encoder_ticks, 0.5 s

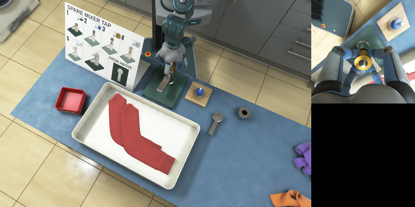R joints -82 111 33 82 0 65 -7, 476 -51 143, 0 0 -100, 93 -38 0, 41, tips 0 -30 157, 30 0 157, 0 30 157, -30 0 157. Torso joints 578. Base. Camera 1047 -144 1057, -39 1 -92, 4 100 0
1112,3312,2423,2976,2046,2792,1974,41,0,-30,157,30,0,157,0,30,157,-30,0,157,578,0,0,2048

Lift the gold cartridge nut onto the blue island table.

1085,3333,2440,2944,2053,2809,1237,26,0,-2,143,-9,0,132,0,-10,132,10,0,132,578,0,0,2048
